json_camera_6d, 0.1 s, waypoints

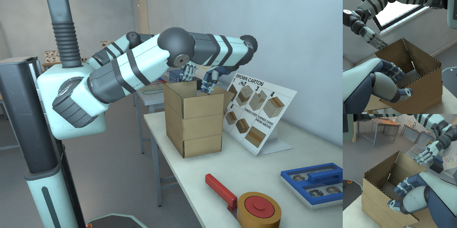R 134 -89 766, -34 91 22, -33 -34 88, 20, tips 13 23 105, 18 56 105, 3 56 105, -10 57 102. L 55 -174 986, -34 92 21, -33 -32 89, 28, tips 12 -19 104, 18 -60 105, 4 -60 105, -10 -60 102. Base. Camera 1282, -5 -92 -38
{"right": {"position": [0.134, -0.089, 0.766], "rotation": [-0.881, -0.225, -0.417, -0.332, -0.335, 0.882], "gripper": 0.020, "thumb": [0.013, 0.023, 0.105], "index": [0.018, 0.056, 0.105], "middle": [0.003, 0.056, 0.105], "ring": [-0.010, 0.057, 0.102]}, "left": {"position": [0.055, -0.174, 0.986], "rotation": [-0.880, -0.236, -0.413, -0.330, -0.324, 0.887], "gripper": 0.028, "thumb": [0.012, -0.019, 0.104], "index": [0.018, -0.060, 0.105], "middle": [0.004, -0.060, 0.105], "ring": [-0.010, -0.060, 0.102]}, "base": [0.000, 0.000, 0.000]}

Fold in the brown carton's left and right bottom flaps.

{"right": {"position": [0.129, -0.098, 0.748], "rotation": [-0.924, -0.121, -0.363, -0.280, -0.432, 0.857], "gripper": 0.007, "thumb": [0.013, 0.030, 0.104], "index": [0.018, 0.049, 0.105], "middle": [0.003, 0.051, 0.105], "ring": [-0.010, 0.050, 0.102]}, "left": {"position": [0.060, -0.190, 0.974], "rotation": [-0.911, -0.124, -0.394, -0.359, -0.233, 0.904], "gripper": 0.029, "thumb": [0.012, -0.018, 0.105], "index": [0.018, -0.060, 0.105], "middle": [0.004, -0.060, 0.106], "ring": [-0.010, -0.060, 0.102]}, "base": [0.000, 0.000, 0.000]}
